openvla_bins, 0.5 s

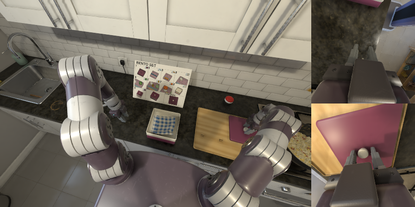R 615 173 845, 0 59 81, 29 -77 56, 46. L -193 89 783, 20 61 76, -25 79 -57, 30. Base. Camera 828, 0 -58 -81

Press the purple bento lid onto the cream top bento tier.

128 131 132 129 128 127 56 128 128 128 128 128 128 82 128 128 128
